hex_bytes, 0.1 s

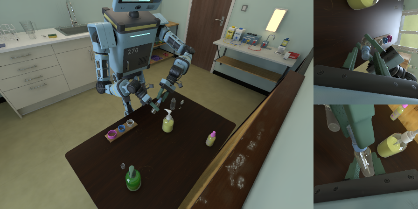R 26 659 724, 72 62 -29, 15 -56 -81, 30. L 50 605 767, -47 69 -55, -67 -68 -29, 40. Base. Camera 1545, 3 65 76, 100 -4 0

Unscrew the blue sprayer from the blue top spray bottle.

800800800800800800CF57FB7FF83F800800800A2C800800800
